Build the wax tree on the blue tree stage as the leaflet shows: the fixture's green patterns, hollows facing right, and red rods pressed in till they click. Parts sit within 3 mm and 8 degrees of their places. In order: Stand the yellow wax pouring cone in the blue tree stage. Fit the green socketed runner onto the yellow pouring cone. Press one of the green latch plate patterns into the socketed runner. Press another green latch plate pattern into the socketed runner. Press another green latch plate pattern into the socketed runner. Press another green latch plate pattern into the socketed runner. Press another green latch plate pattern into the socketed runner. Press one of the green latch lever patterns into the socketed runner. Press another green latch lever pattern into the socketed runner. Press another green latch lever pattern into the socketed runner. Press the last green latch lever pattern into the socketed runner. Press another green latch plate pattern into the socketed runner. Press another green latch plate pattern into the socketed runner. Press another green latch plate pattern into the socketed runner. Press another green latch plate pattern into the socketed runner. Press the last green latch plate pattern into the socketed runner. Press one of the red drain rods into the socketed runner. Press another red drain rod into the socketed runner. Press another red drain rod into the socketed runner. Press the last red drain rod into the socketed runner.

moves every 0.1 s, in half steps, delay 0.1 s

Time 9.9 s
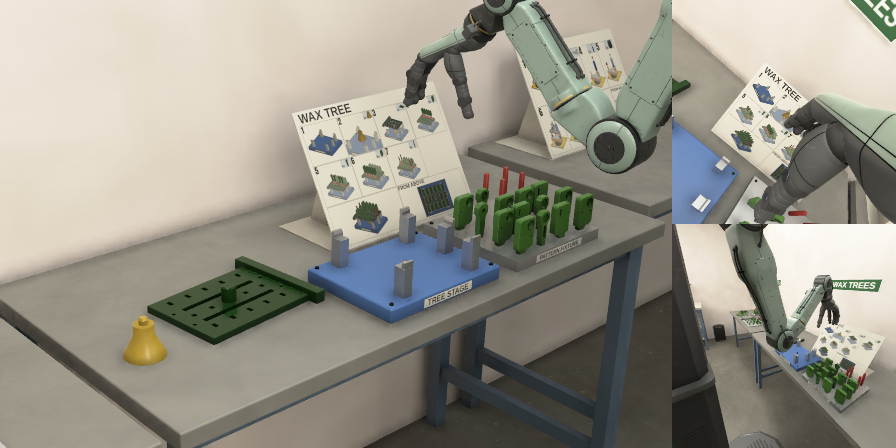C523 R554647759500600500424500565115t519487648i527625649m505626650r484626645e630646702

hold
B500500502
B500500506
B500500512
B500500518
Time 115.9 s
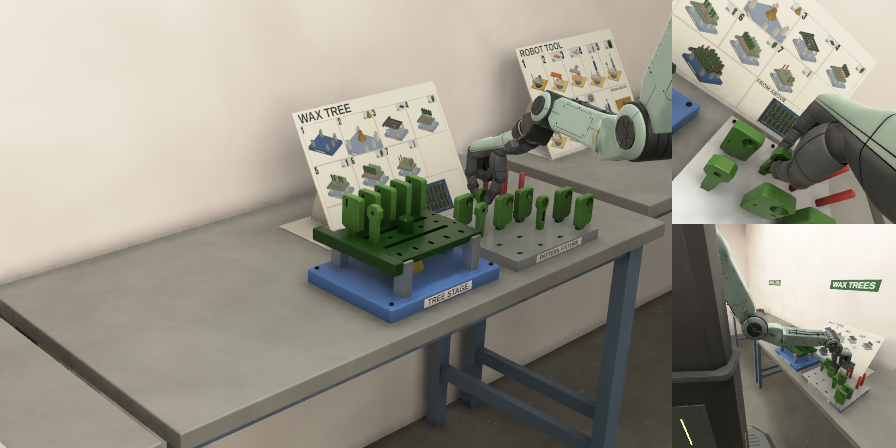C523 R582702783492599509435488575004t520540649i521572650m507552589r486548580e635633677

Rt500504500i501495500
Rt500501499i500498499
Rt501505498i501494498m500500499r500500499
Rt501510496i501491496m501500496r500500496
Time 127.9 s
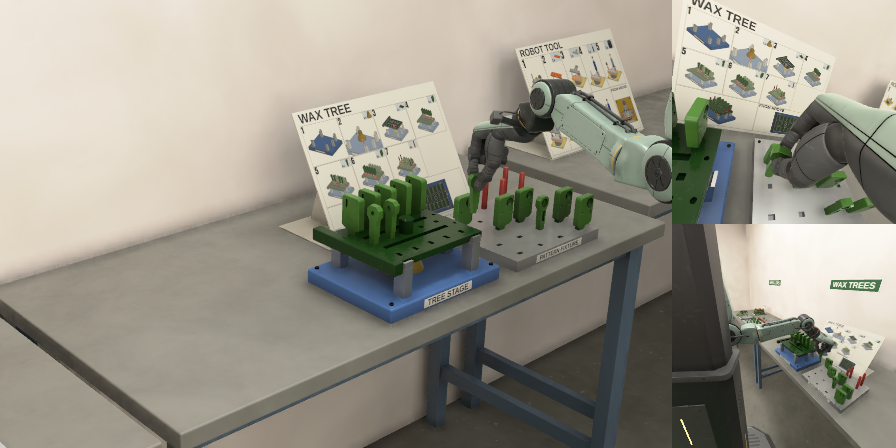C523 R575684756476597505473488595000t520543648i523565649m508553577r487550569e641641649

R471480469500538500500r500502499
R470484468500536500500
R470486468500536500500
R468488468498538501500
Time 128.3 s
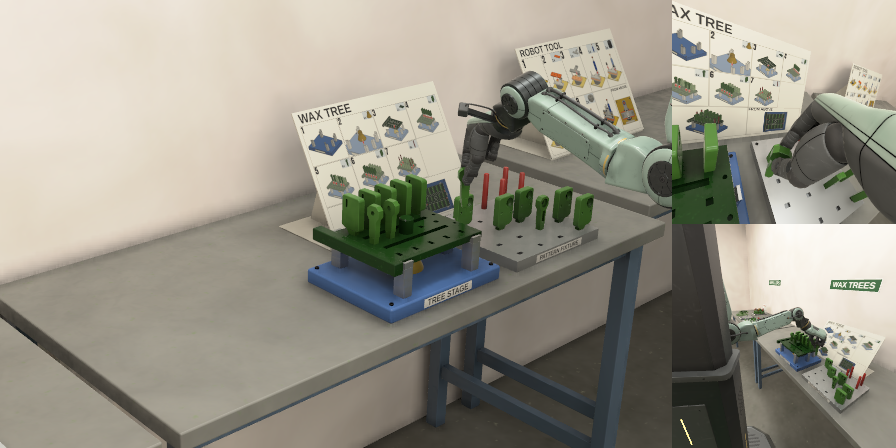C523 R569679749478597512501488599000t520543648i523565649m508554576r487552567e639641646

R468490468498538501500
R467492467497538499500
R467492467497538499500
R467494467497538499500
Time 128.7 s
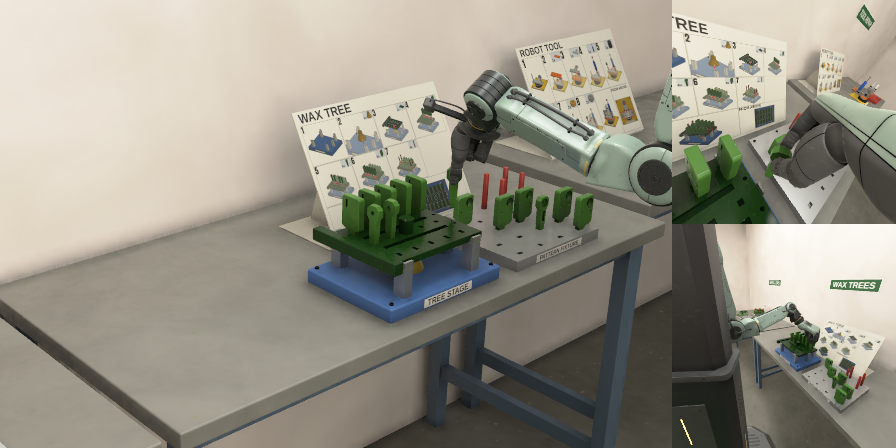C523 R562677742482597519531488594000t520543648i523565649m508554576r487552567e633640648

R465496467497538499500
R465496467497536499500
R467496467497536499500
R467498467497538499500
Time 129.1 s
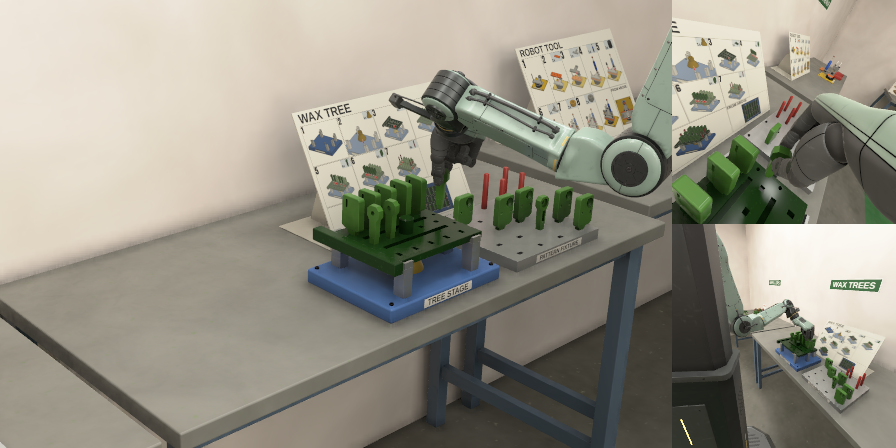C523 R555675735487596523557488582000t520543648i523565649m508554576r487552567e622637652

R464500464497534499500
R461506463497528499500
R472518473497516499500t503510497
R487526486
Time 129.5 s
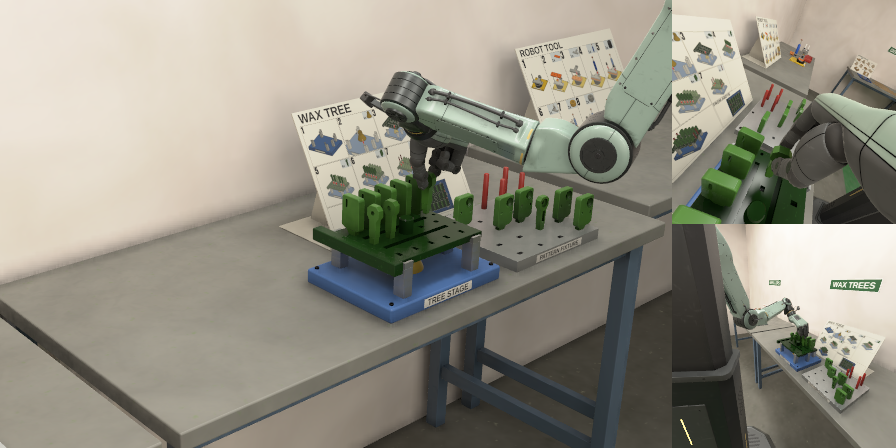C523 R546676726494596526577488563000t520543648i523565649m508554576r487552567e607632655

R496518495
hold
R502500499498500501500
hold
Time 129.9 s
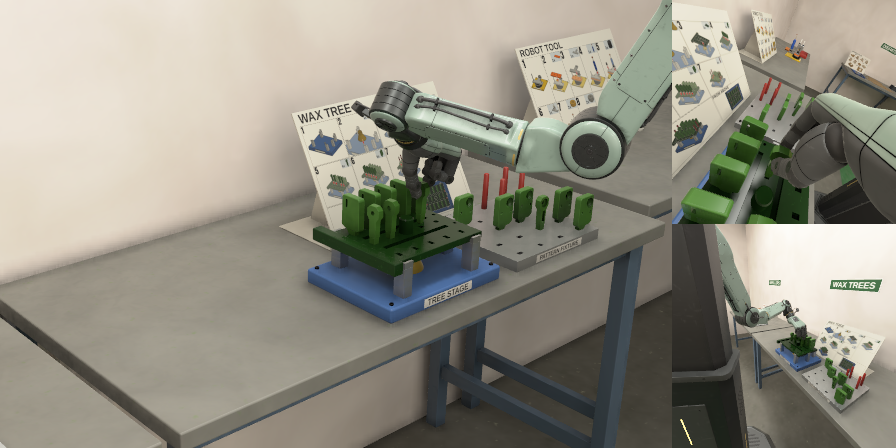C523 R545679725495597525577488563000t521543648i523565649m508554576r487552567e606632655

R500500500
hold
R502500499
R504504498500504500500
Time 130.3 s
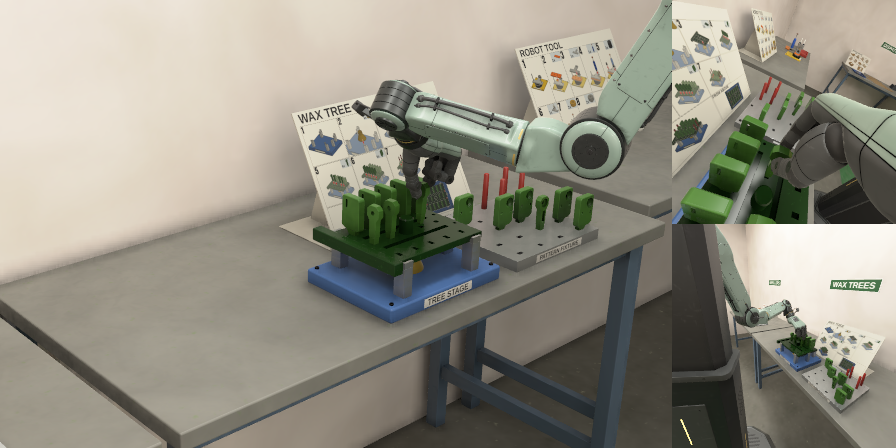C523 R545679725494597524577489563000t521543648i523565649m508554576r487552567e607632655

R504508498502504499500
R500508500
R500508500
R500508500
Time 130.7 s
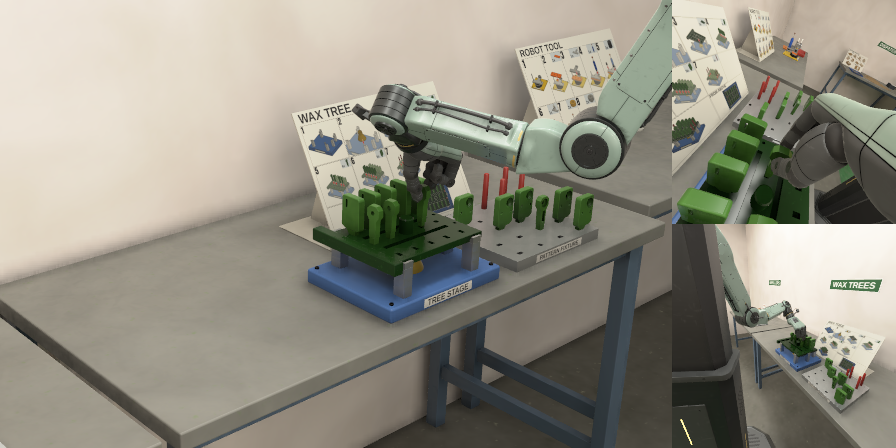C523 R546680725495597525578488561000t521543648i523565649m508554576r487552567e606632655

R502508499
hold
hold
hold
R500504500t503518494i502487495m500500501r500499501
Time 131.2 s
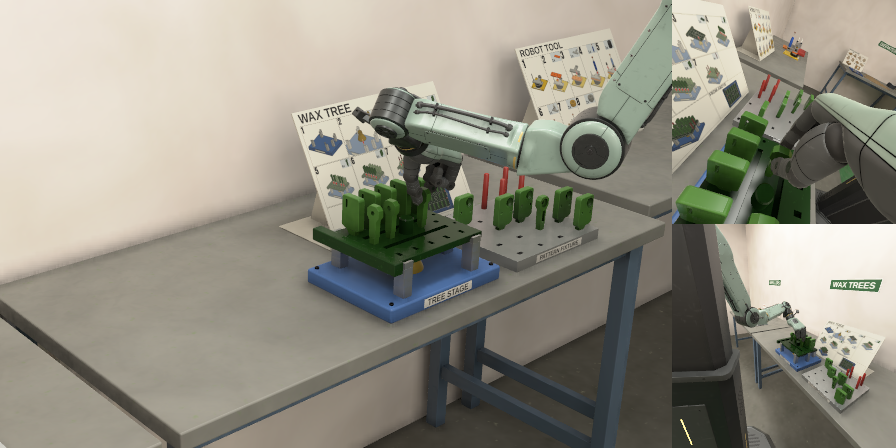C523 R546682725495597525578488561000t521543648i523565649m508554576r487552567e606632655

R500508500t504527489i504477490
R500510500t504528488i504476489
R500512500t504528488m500500499
R500520500t504529488r500501499
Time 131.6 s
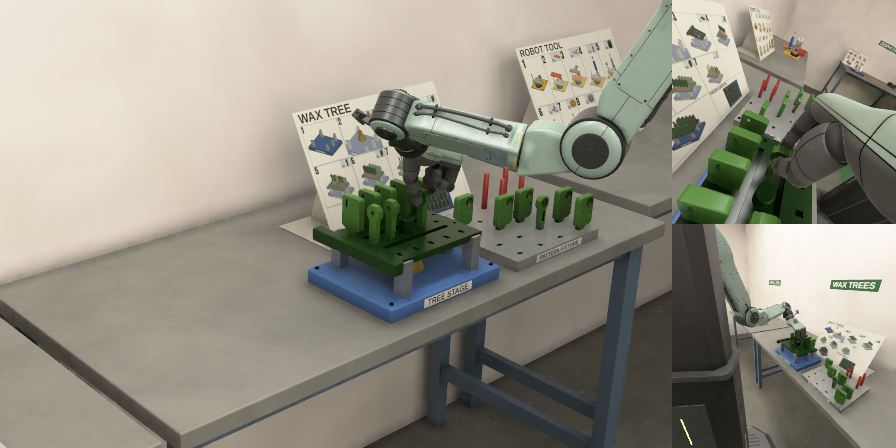C523 R546683725495597526578488561000t521544648i523563648m508554577r487551568e606632655

R500524500
R500524500t502527489i504476489
hold
hold
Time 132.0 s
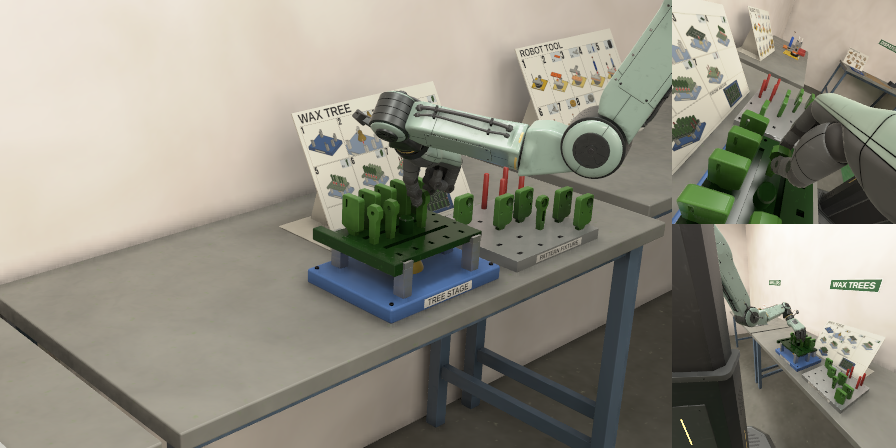C523 R546683725494596526578488561000t520544648i523563648m508554576r487552567e606632655

R502524499
Rt502521492i504482492
R502516499t500507498i501494498
R498508501t498500500i497501500
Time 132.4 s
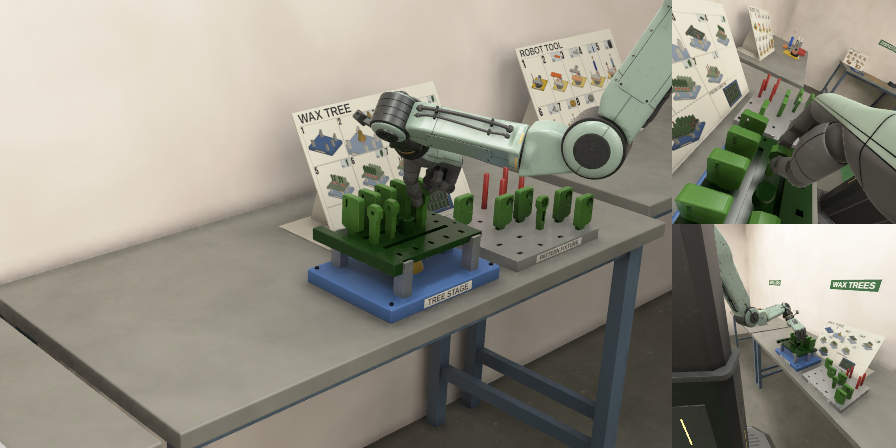C523 R547683724495597526578488561000t525543648i530562648m508554576r487552567e606632655

R493502508t495500499i493502500
R499500503i498501500
Rt501500500i499502501
R502500499t501498500i499504500
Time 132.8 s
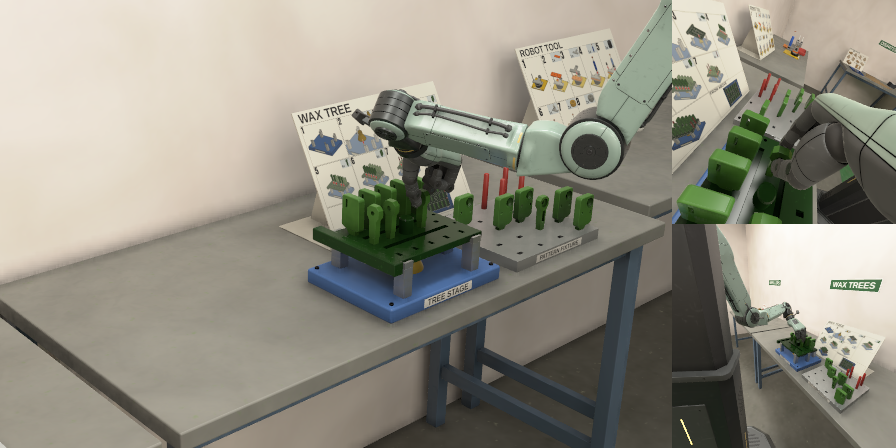C523 R546683725495597525578488561000t520541648i523564648m508554576r487552567e606632655

R502498499t500495500i497510500m500499504r500498503
R501496502t500494501i497512501m500498505r500497507
R498492501t499497501i498509502m500499509r500497508
R500482500i499503501m499500505r500499507
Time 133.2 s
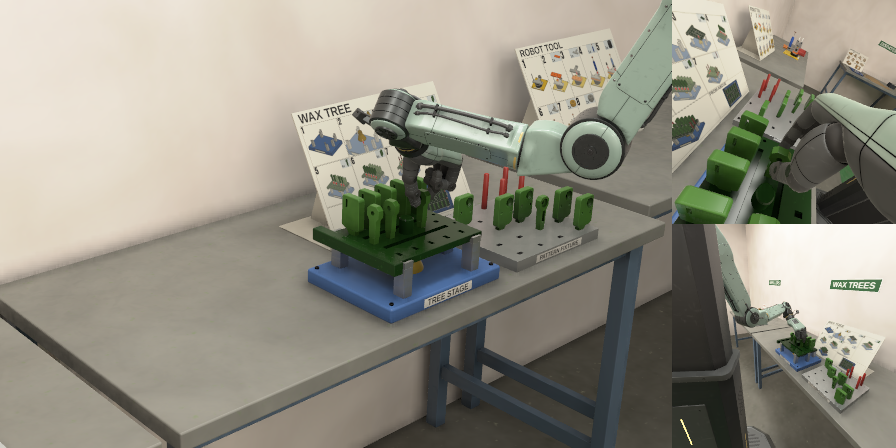C523 R546682725495597525578488561009t520536648i521575649m509552580r487549572e607632655

R505464502m499501505r500500505
R512452508500496500500i500499500m500500503
R527460521497486499500m500500503r500500502
R544474533497476497500m500500503
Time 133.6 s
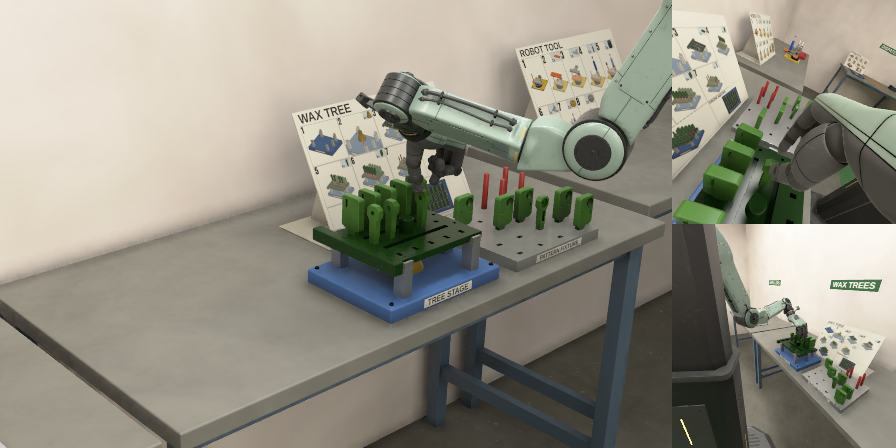C523 R548674727494597525576488564010t519536649i521576650m508553587r487549579e608632655

R552488538498468496500
R554500537498464496500m500500502
R552510536498464496500
R550514537498464496500
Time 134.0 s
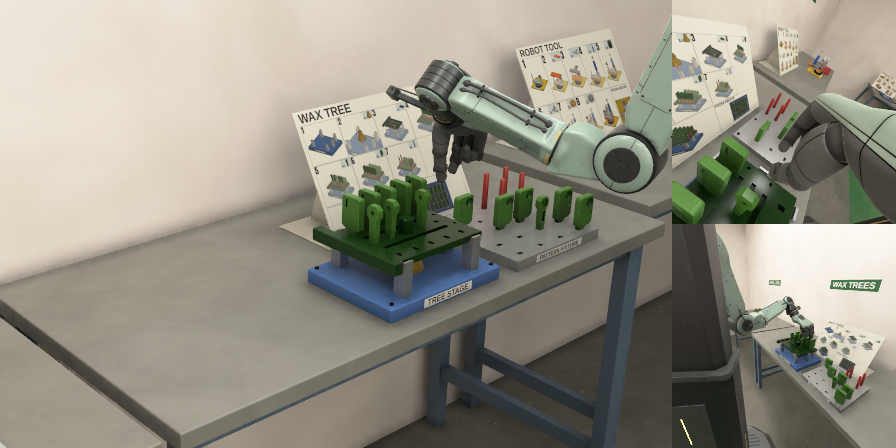C523 R559672735491598520558488581009t519536649i521576650m508552589r487549579e620637653

R550516537500464496500
R550518537500464496500
R550520537500464496500
R550520537500464496500
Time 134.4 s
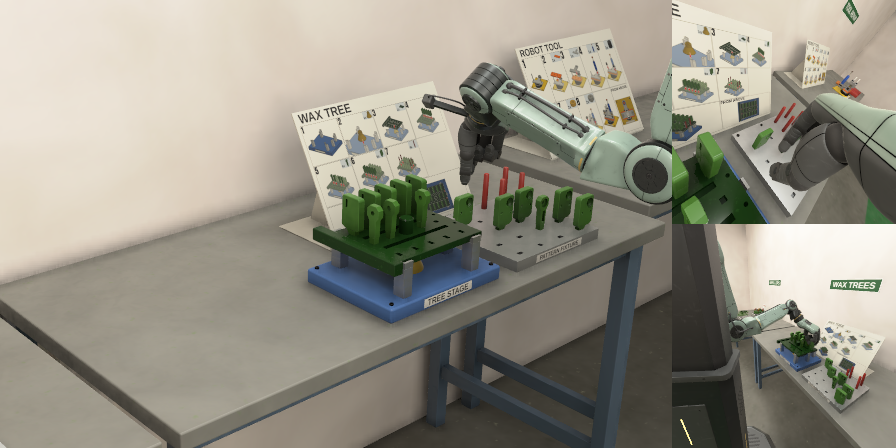C523 R571676744490598515529488595009t519536649i521576650m508552590r487549579e635640648

R550520537500464496500
R550518537500466496500
R550520537502466495500
R548520538503464497500
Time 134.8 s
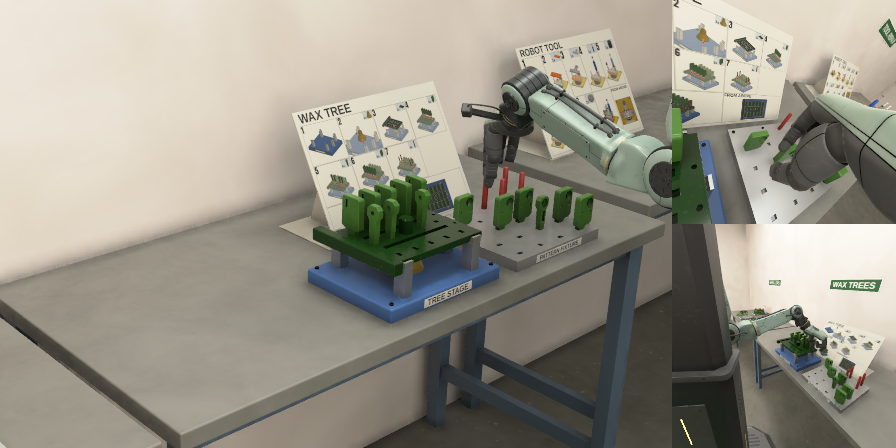C523 R581680751490599512505488599009t519536649i521576650m508552590r487549579e640641646

R549520535500464496500
R549520535502464495500
R550520537503464497500
R550520537503464497500
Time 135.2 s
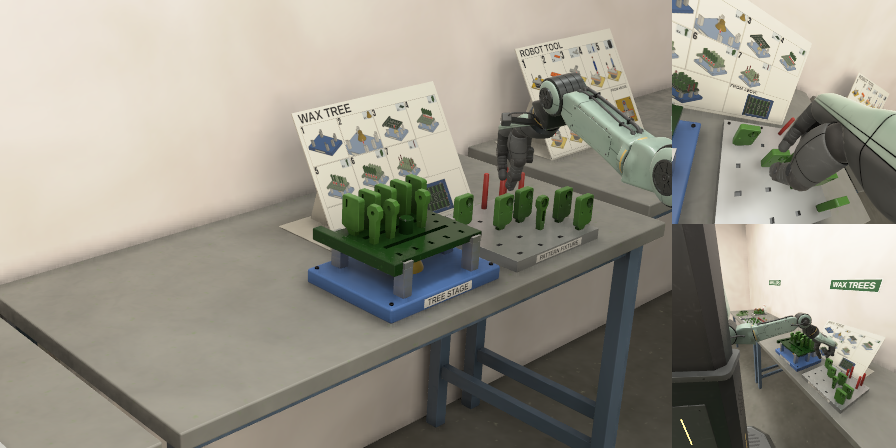C523 R592684759491599510476488596009t519536649i521576650m508552590r487549579e643641646

R549520535502464495500
R547522536502466495500
R547524536505466496500
R548528533505466496500
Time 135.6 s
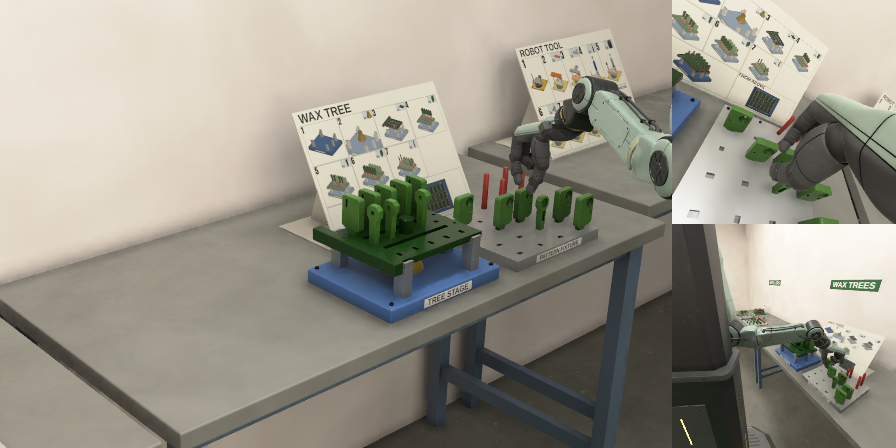C523 R604690768491599509448487584009t519536649i521576650m508552590r487549579e644640655

R547538531503472497500
R542546529501482497500
R524546518501492497500
R507538506
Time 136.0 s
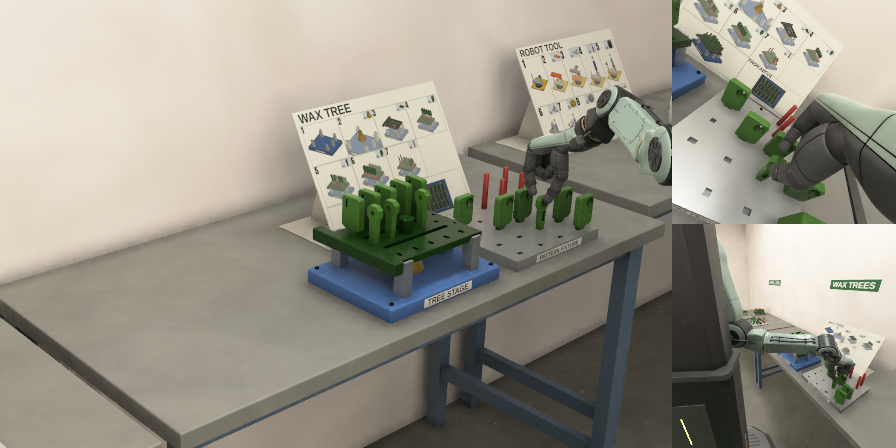C523 R612698773491599509436487576009t519536649i521576650m508552590r487549579e645639662

R500520500
R499504498
R499500498
hold
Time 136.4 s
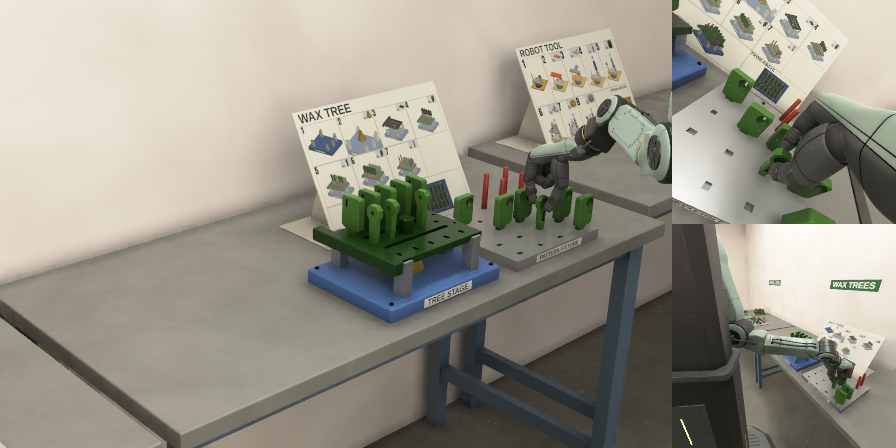C523 R612702774492599510435488575009t519536649i521576650m508552590r487549579e645638664

Rt500503500i500498500
R502500499t500506500i501495500
hold
R502500499t500506500i501495500
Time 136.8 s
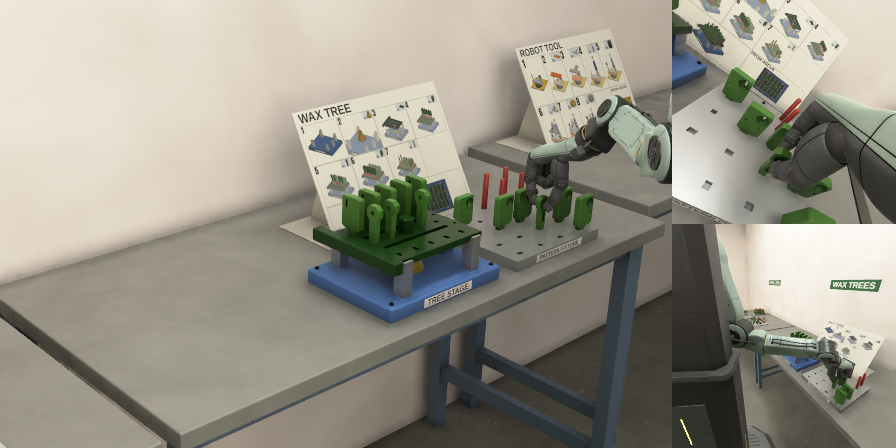C523 R613702774492599510436488575004t519540649i521573650m508552590r487549579e645638663

Rt500505500i500495500
Rt500501500i500499500
Rt500504498i500496498m500500499
R500502500t501509497i501492497m500500496r500500497
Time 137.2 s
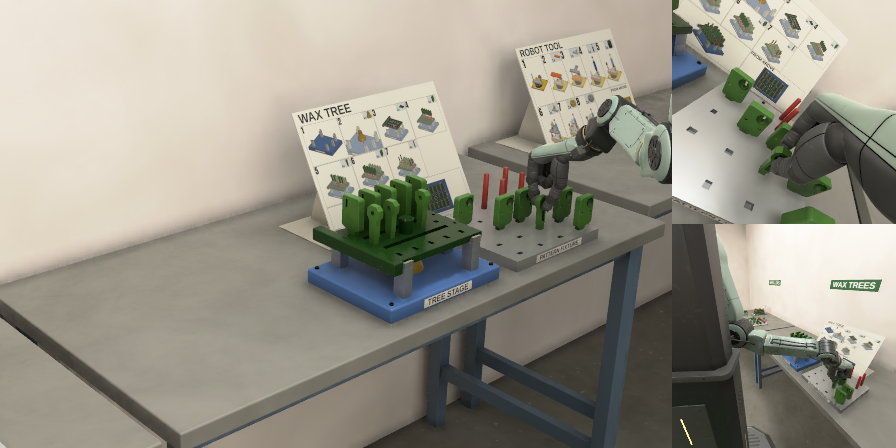C523 R613702774492599510436488575000t519542649i521571651m508553590r487549579e645638663

Rt501512496i502489496
Rm500500496r500500496
R500496500m500500496r500500497
R497480499m500500496r500500497
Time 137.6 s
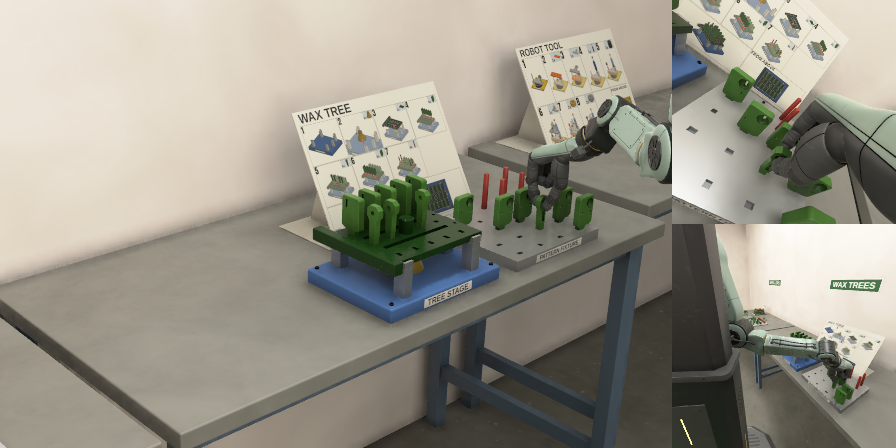C523 R613702774492599509436488575000t519544648i522569650m508553585r487549575e645638663

R494462496500498500500t501507498i501493498m500500496r500500497
R478454486500488500500t501507498i501492498m500500496r500501497
R462456474500476500500
R455464470500468500500t501508497i501491497m500500497r500501497
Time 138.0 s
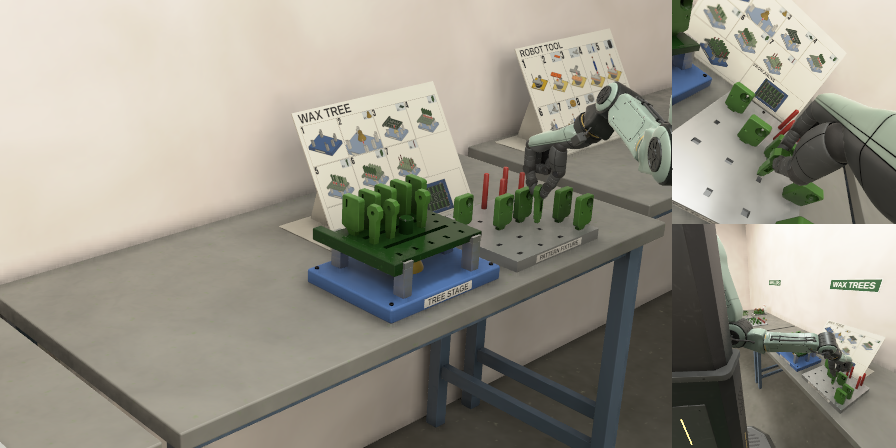C523 R609694771492599509431487571000t519546648i522567649m508553580r487549572e645639662

R455472470498464501500t502509497m500501497r500501497
R456478472498462501500
R454480472498462501500m500501498r500501498
R454480471498462501500
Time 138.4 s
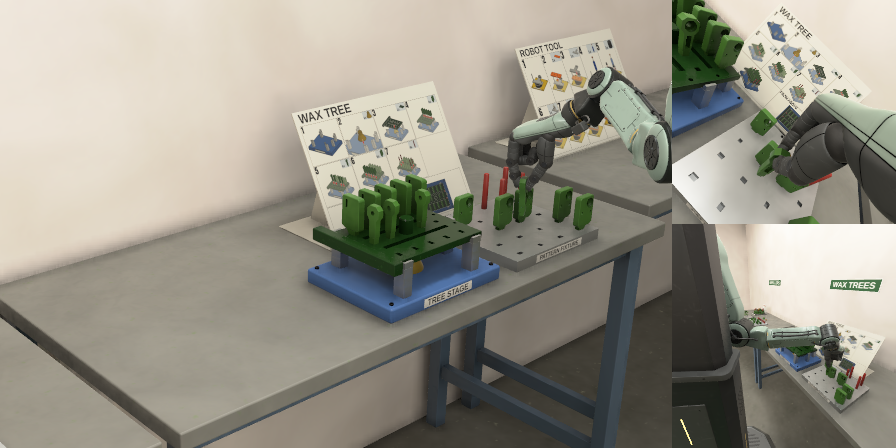C523 R599688764490599507414488550000t519546648i522567649m508554577r487551568e644638664

R453480469500460500500
R453484469498462501500
R453484469499462503500
R453482469499460503500
